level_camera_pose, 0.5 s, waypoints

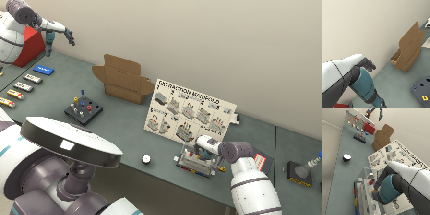R 291 943 527, -1 100 7, -54 -7 84, 1, tips 22 43 153, 24 73 155, 9 56 79. L -436 742 986, 0 100 0, -62 0 -79, 119, tips 21 14 152, 30 -130 154, 6 -130 154. Camera 1063, 8 76 65, 99 -11 0
R573736382499600507446493584001t500500500i500500500m500500500 L391685497500600500438500421119t500500500i500500500m500500500

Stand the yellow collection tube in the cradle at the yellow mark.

R573736382499600507446493584007t500496500i499505500
